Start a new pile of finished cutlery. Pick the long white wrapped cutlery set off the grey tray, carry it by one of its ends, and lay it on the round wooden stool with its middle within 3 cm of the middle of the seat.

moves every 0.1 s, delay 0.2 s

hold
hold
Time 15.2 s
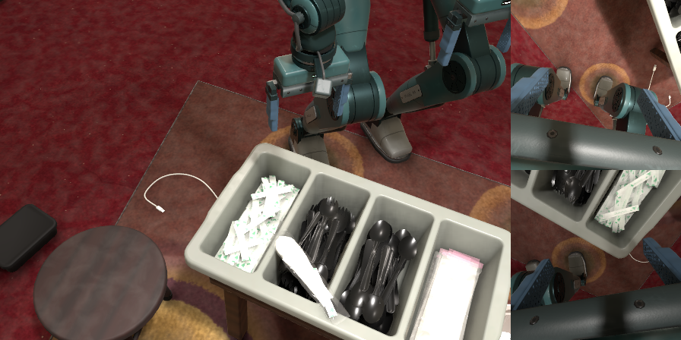C551 R523658405499600500405499470110e478582461 L597640426501600500405500469110e637597488

Re499502500 Le500503499
hold
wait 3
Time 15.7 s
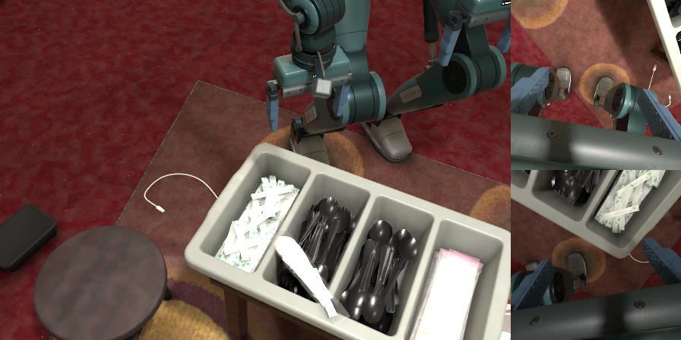C551 R523658405499600500405499470110e478582461 L597640426501600500405500469110e637597488

R499493491498499499460
R497485480495497498500
R495477469492496496500
R494473462491495495500
R494469457489494495500
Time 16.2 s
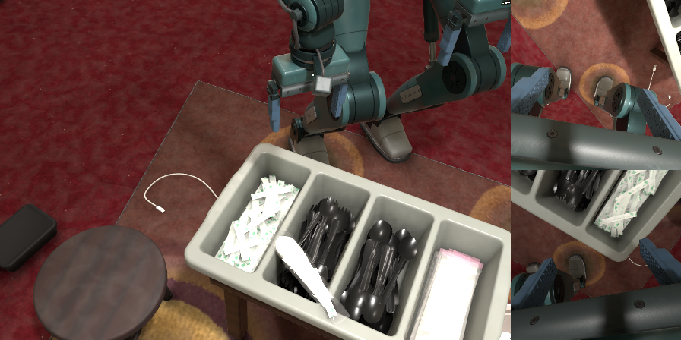C551 R522655401501600497405500468098e476581460 L597640426501600500405500469110e637597488

R494466455488494495500
R494465455489494495500
R493466455489493495500
R493468457489494495500
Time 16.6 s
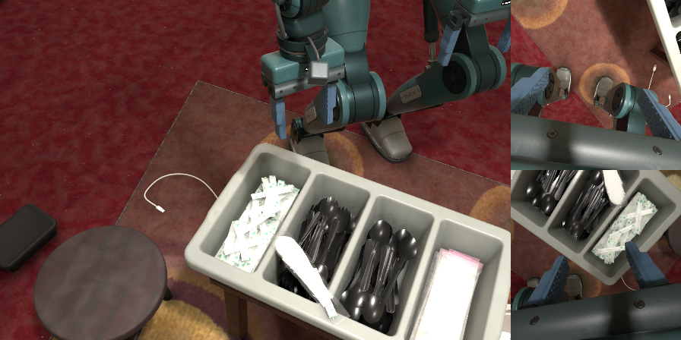C551 R519642384509598482408501460070e472577454 L597640426501600500405500469110e637597488

R494470461490495495500
R496476468492496496500
R497482477494497497500
R498491488496498499500
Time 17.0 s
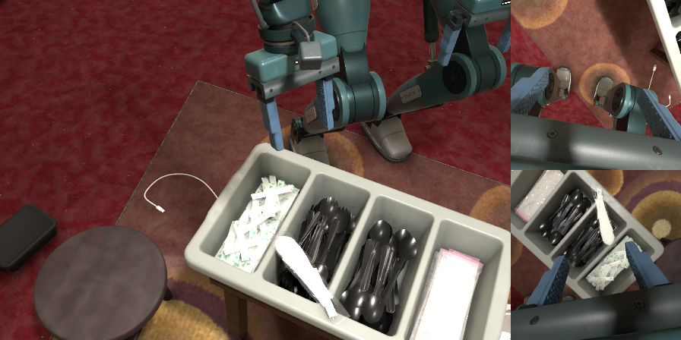C551 R517628366518593468412501452070e469572448 L597640426501600500405500469110e637597488

hold
hold
hold
hold
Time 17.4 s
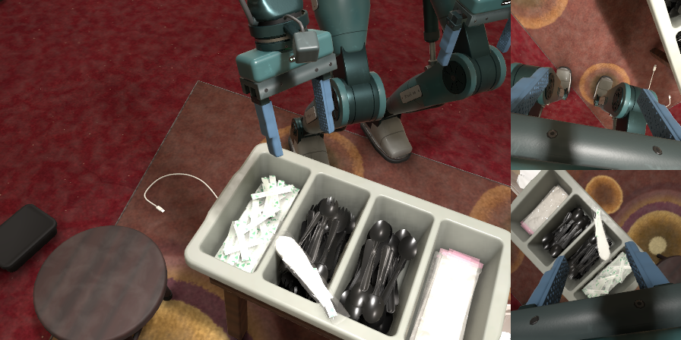C551 R516623359521591463414500449070e469571446 L597640426501600500405500469110e637597488

R500500500
R500501500e500504500 Le500503500
R500502500e500505500
hold
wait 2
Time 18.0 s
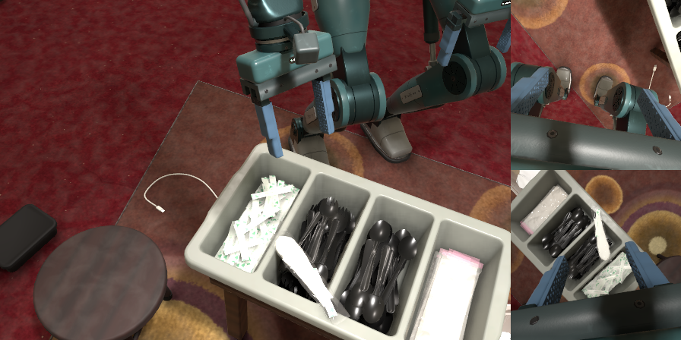C551 R516624359521591463414500449070e469572446 L597640426501600500405501469110e637598488

hold
L500486500e508498492
L500470500e509497486
L501460500e505496484
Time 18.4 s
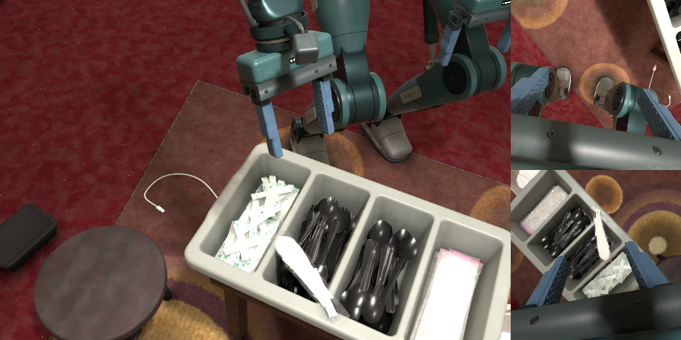C551 R516624359521591463414500449070e469572446 L597639426501600500405500469110e637599488

L499457499e524488466
L499453499e549471441
L502450500e554457431
L503454502e540455442
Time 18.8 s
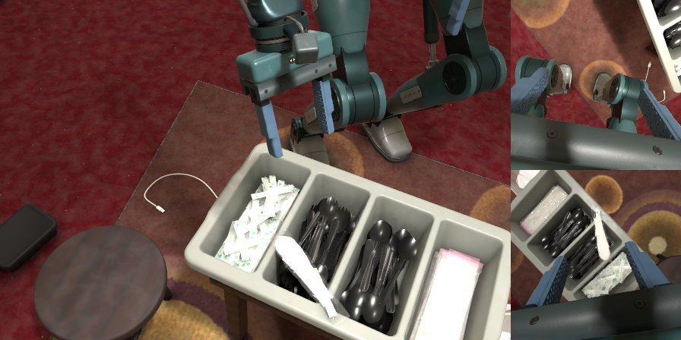C551 R516624359521591463414500449070e469572446 L596622425500600499405500469110e643596479

L502461502e524461457
L501474501e512474474
L500489500501500500500e504488489
hold
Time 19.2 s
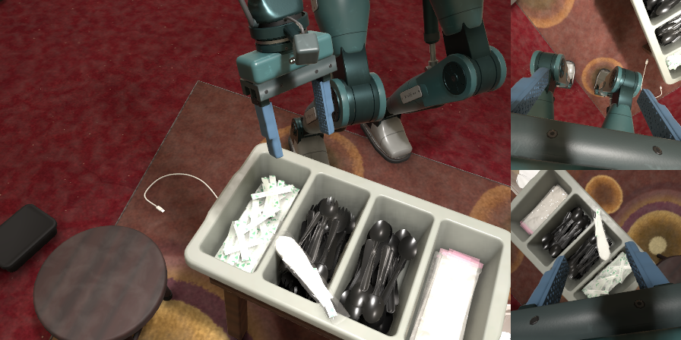C551 R516624359521591463414500449070e469572446 L597603426501600499405500469110e660579455

hold
hold
R500502500 L500501500
R500505500e500505500 L500505500e500505500
R500510500e500511500 L500510500e500511499
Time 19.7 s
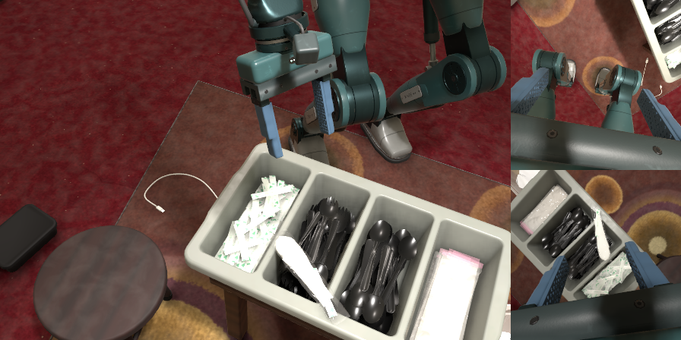C551 R516624359521591463414500449070e469572446 L597602426501600499405501469110e661576452

R500515500e500516500 L500515500e499516499
R500519500e500519500 L500518500e500519500
R500523500e501521500 L500523500e500521501
R500526500e501522501 L500526500e501522502
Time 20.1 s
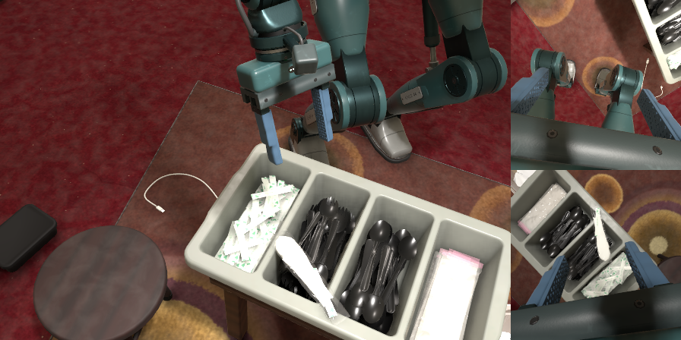C551 R516628359521591463414500449070e469576446 L597606426501600500405500469110e661580452

R500525500e501522500 L500525500e501522502
R500522500e500521500 L500522500e500521500
R500520500e500521500 L500521500e500521500
R500521500e500521500 L500521500e500521500
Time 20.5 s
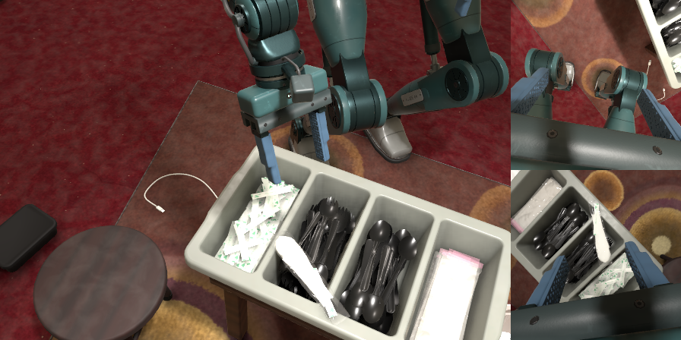C551 R516638359521591463414500449070e469586446 L597617426501600500405500469110e661589453

R500520500e500521500 L500520500e500521500
R500521500e500521500 L500521500e500521500
R500520500e500521500 L500520500e500521499
R500521500e500521500 L500521500e500521500
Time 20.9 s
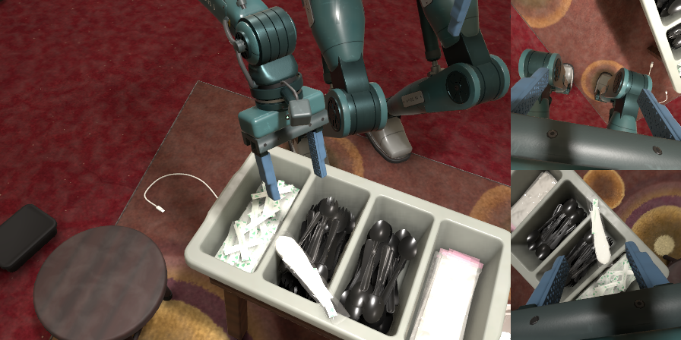C551 R516647359521591463414500449070e469595446 L597626426501600500405500469110e661598453

R500520500e500520500 L500520500e500521500
R500521500e500520500 L500521500e500521500
R500520500e500521500 L500520500e500521499
R500520500e500521500 L500520500e500521499
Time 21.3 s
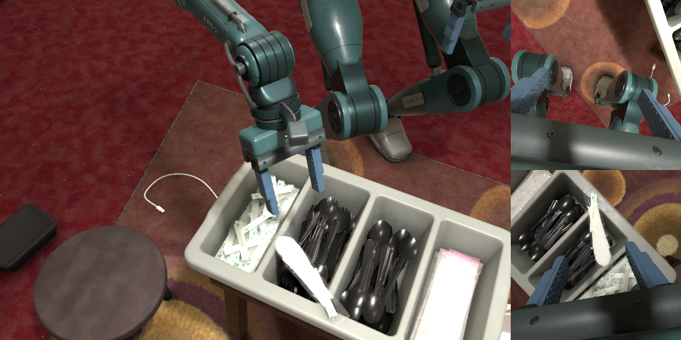C551 R516656359521591463414500449070e469603446 L597635426501600499405500469110e661607453

R500521500e500521500 L500520500e500521500
R500521500e500521500 L500521500e500521500
R500521500e500521500 L500522500e500521500
R500521500e500521500 L500522500e500521500
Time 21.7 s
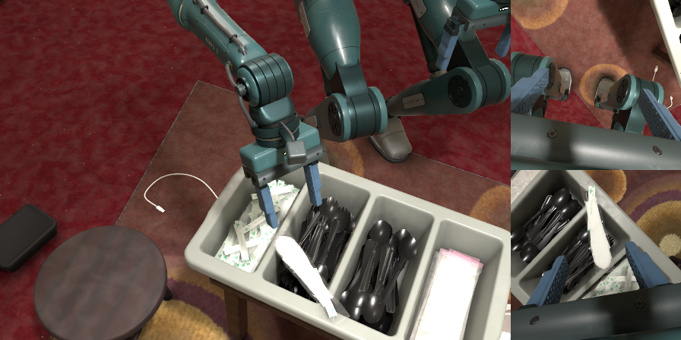C551 R516665359521591463414500449070e469612446 L597643426501600499405500469110e661616453

R500522500e500521500 L500521500e500521500
R500521500e500521500 L500520500e500521500
R500520500e500521500 L500520500e500521500
R500518500e499520500 L500518500e499520499
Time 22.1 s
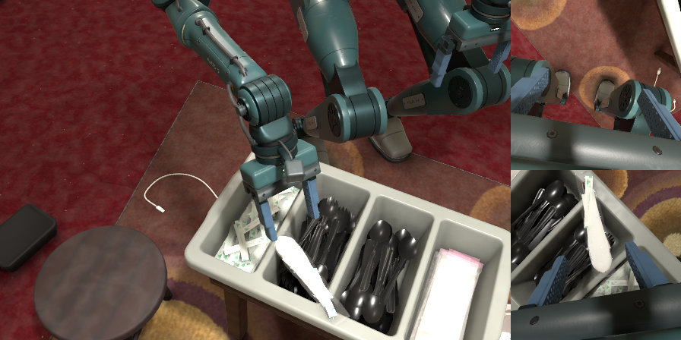C551 R516674359521591463414500449070e469622446 L597653426501600499405500469110e661625453

R500514500e498519499 L500515500e499519498
R500509500e499513499 L500509500e499513498
R500504500 L500504500
hold
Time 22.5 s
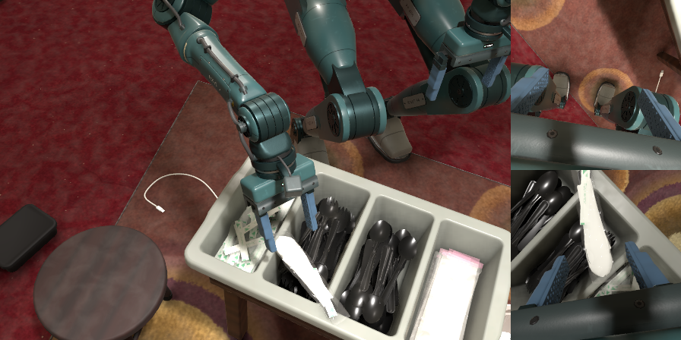C551 R516682359521591463414500449070e469630446 L597660426501600499405500469110e661634452

hold
hold
hold
R500508500500500500492
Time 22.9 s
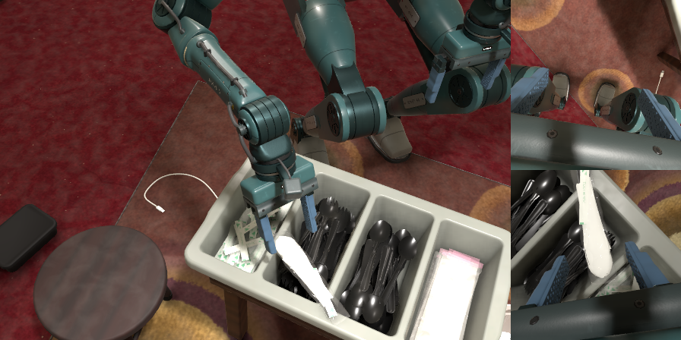C551 R516683359521591463414500449070e469631446 L597661426501600499405500469110e661635452

R500516499
R501520499
R501518499
R500514499
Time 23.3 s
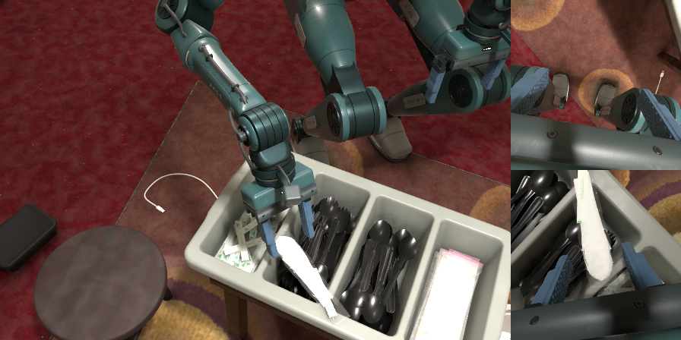C551 R516687359521591463414500449062e470632446 L597661426501600499405500469110e661635452

R499509499
R500505500
hold
hold
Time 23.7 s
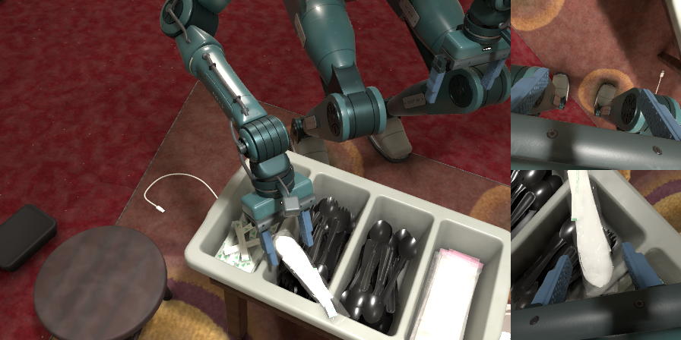C551 R516692359521591463414500449062e472634446 L597661426501600499405500469110e661635452

R500500500501500499460
R500500500501500499460
R500500500500500500460
R500500500500500501460
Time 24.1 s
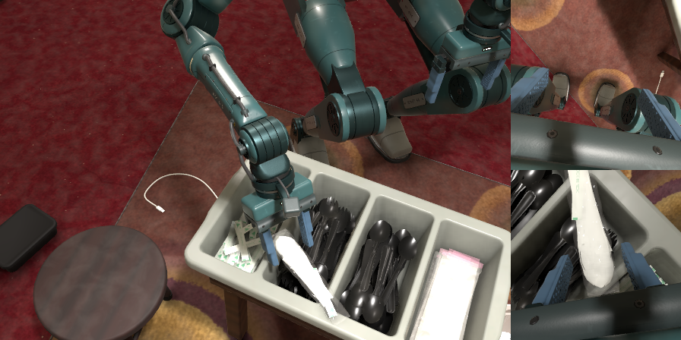C551 R516693359522591464414501449056e472635446 L597661426501600499405500469110e661635452

R500500500500500500460
R500501500500500500490
R500499500500500500490
R500492500500500500490
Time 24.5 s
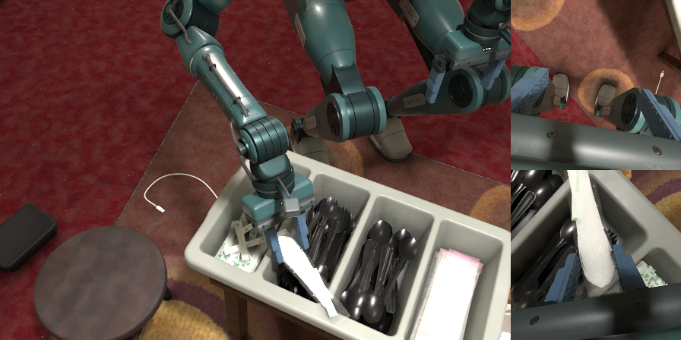C551 R516693359522591464414501449042e472635446 L597661426501600499405500469110e661635452

R499483500
R499475500
R500472500
R500482500
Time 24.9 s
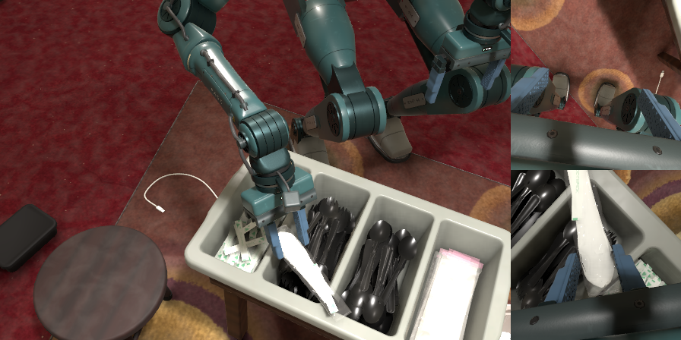C551 R516688359522591464414500449041e471633446 L597661426501600499405500469110e661635452

R500494500
hold
hold
R490500502500504500500
R479500505500508500500
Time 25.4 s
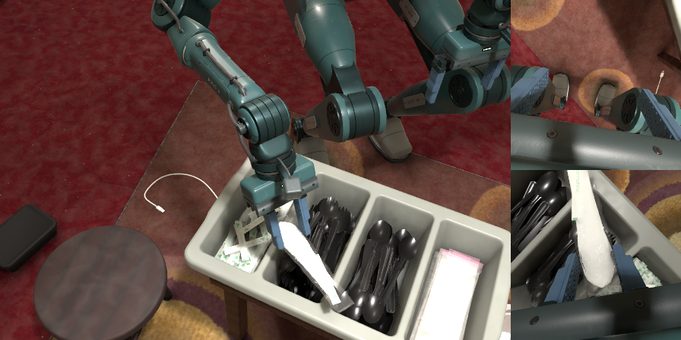C551 R516681359522591464414500449041e469631445 L597661426501600499405500469110e661635452

R469500507500511500500
R463501508500514500500
R457501510500517500500
R453501511500518501500
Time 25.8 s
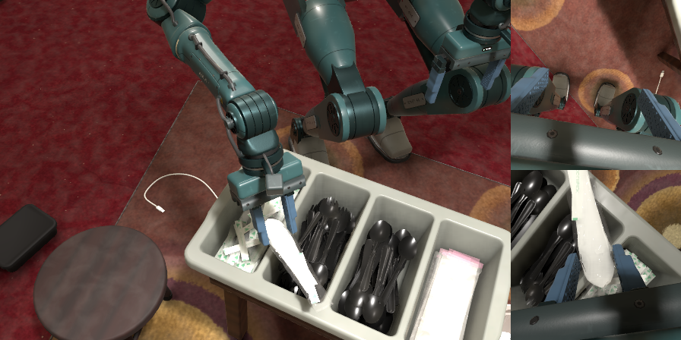C551 R508681361518591462409500458041e466629449 L597661426501600499405500469110e661635452

R451500512500518501500e494497525
R451501512500519500500
R450503512500519500500
R450504512501519500500
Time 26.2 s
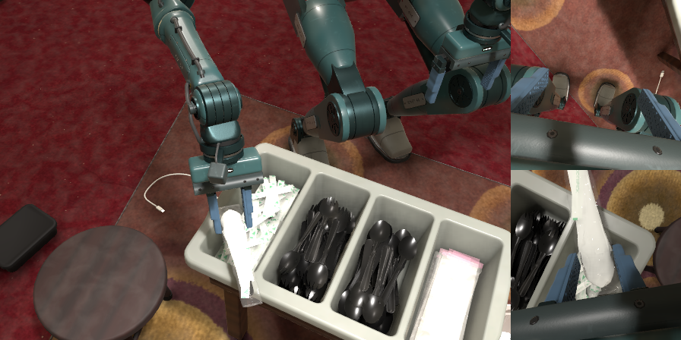C551 R489681365508591458402500482041e462626459 L597661426501600500405500469110e661635452

R451507512501519500500
R451510512500519501500
R453514512500519501500
R454517512500519501500
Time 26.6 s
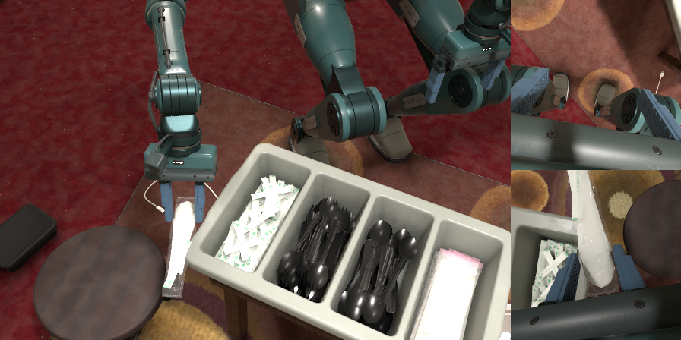C551 R468683371497591458401501510041e462626468 L597661426501600499405500469110e661635452

R456523512500519500500
R459527510500518500500
R464533509500517500500
R469537508500514501500
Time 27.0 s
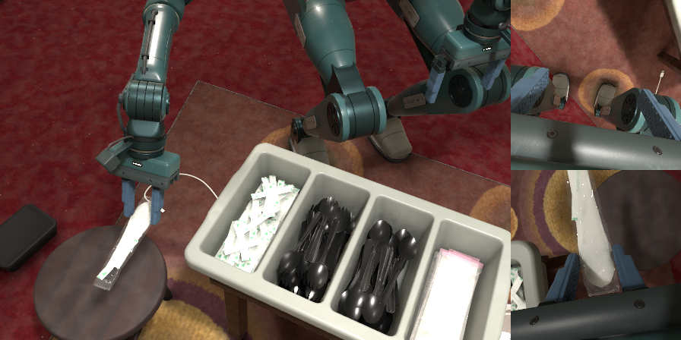C551 R448690376485591461407501538041e464629471 L597661426501600499405500469110e661635452

R475541507500508501500
R481544505
R487546503
R491546502500500500500
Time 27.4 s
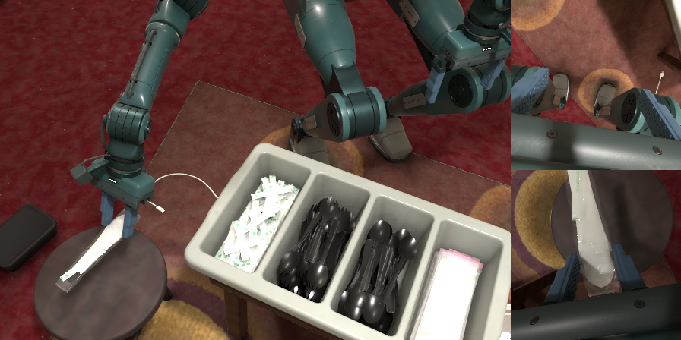C551 R434706380477591465417500555041e468634468 L597661426501600499405500469110e661635452

R495541501
R499535500
R500528499
R500522499
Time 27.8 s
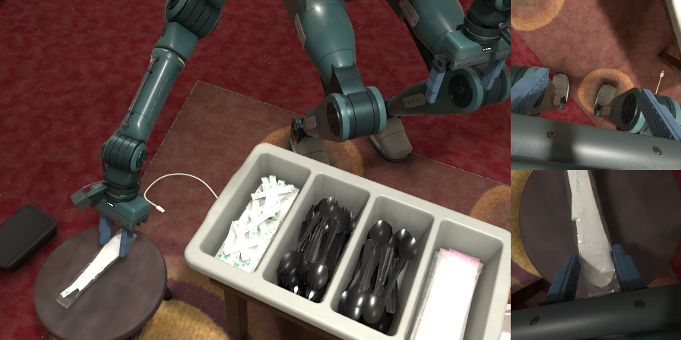C551 R429725381477591465417500556041e473639458 L597661426501600499405500469110e661635452

R500514500
R500508500
R500504500
hold
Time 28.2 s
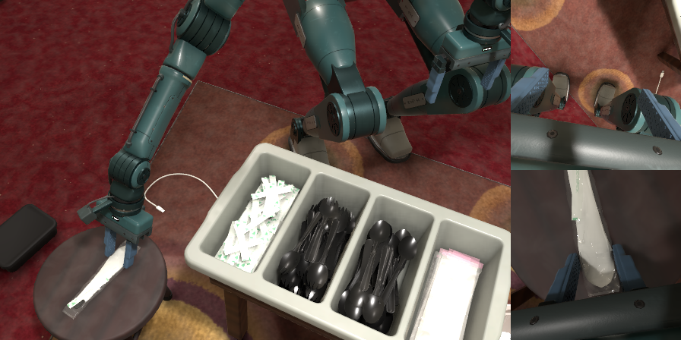C551 R429734381477591465417500555041e478641450 L597661426501600499405500469110e661635452

hold
R501504501500500500513
hold
hold
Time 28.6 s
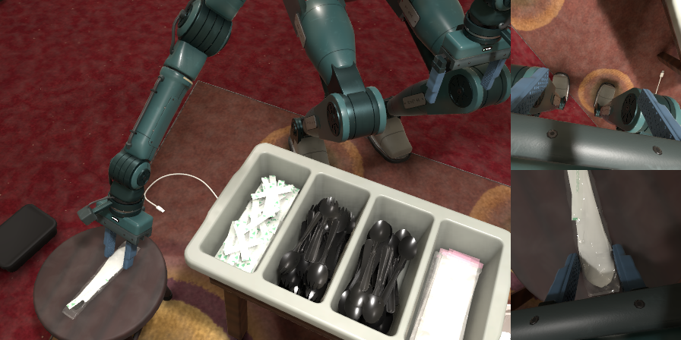C551 R429734381477591465417500555042e478641449 L597661426501600499405500469110e661635452

hold
R500501501500500500516
R500494501
R500486502
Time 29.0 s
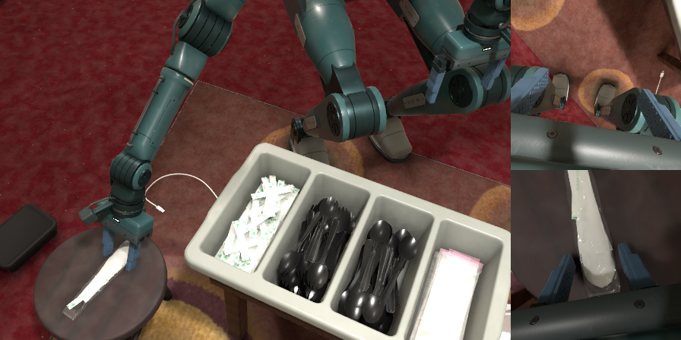C551 R429735381476591465417500556058e478641449 L597661426501600499405500469110e661635452

R500474499
R500467500
R500462500
R500463500
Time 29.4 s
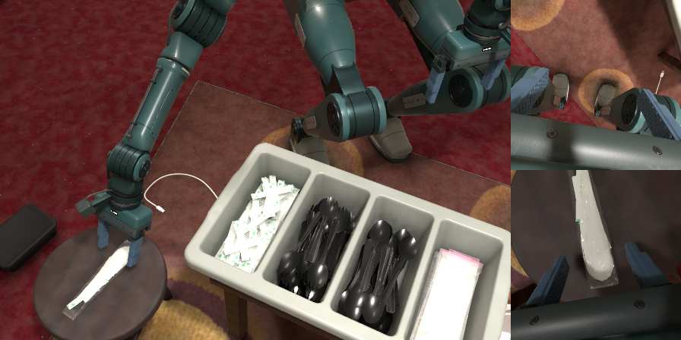C551 R429727381476591465417500556070e475640455 L597661426501600500405500469110e661635452

R500468500
R500475500
R500486500
hold
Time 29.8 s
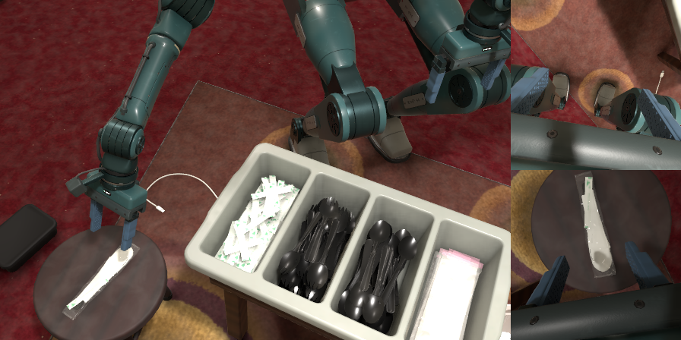C551 R430713381476590465417500556070e470636465 L597661426501600499405500469110e661635452

hold
hold
hold
hold
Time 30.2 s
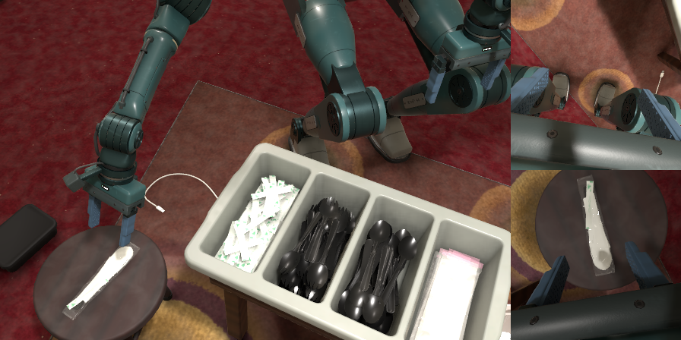C551 R429710381476591465417500556070e468635466 L597661426501600499405500469110e661635452

hold
hold
hold
hold
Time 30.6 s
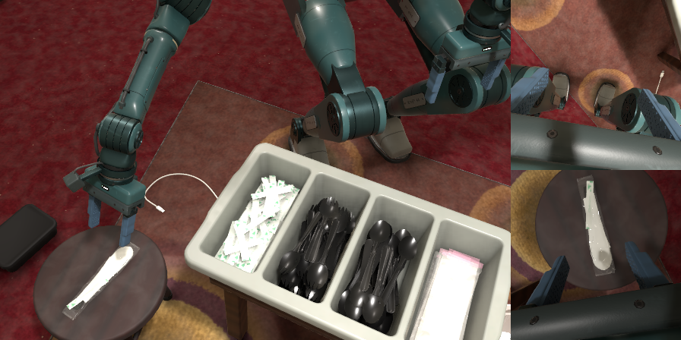C551 R429710381476591465417500556070e468635466 L597661426501600499405500469110e661635452

hold
hold
hold
hold
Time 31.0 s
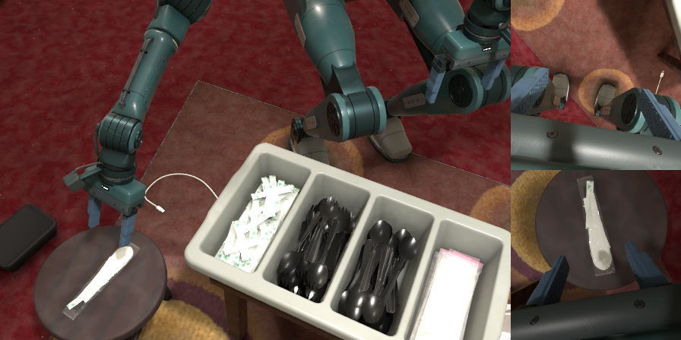C551 R429710381476591465417500556070e468635466 L597661426501600499405500469110e661635452

done
